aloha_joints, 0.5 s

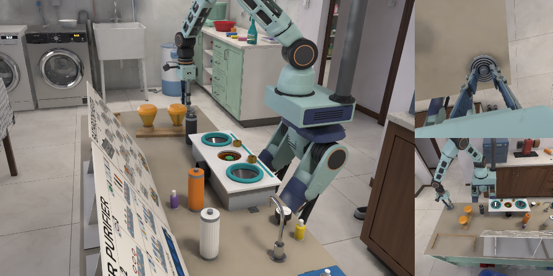R joints 14 42 -37 109 37 42 -76, 369 -321 855, 0 -1 -100, 5 -100 1, 34. Torso joints 353. Base. Camera 753 1117 1361, -29 -86 -41, -95 31 2
[0.242, 0.729, -0.654, 1.908, 0.650, 0.724, -1.331, 0.25, 0.353, 0.000, 0.000, 0.000]

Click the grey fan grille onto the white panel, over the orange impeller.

[0.244, 0.730, -0.652, 1.910, 0.652, 0.720, -1.332, 0.07, 0.353, 0.000, 0.000, 0.000]
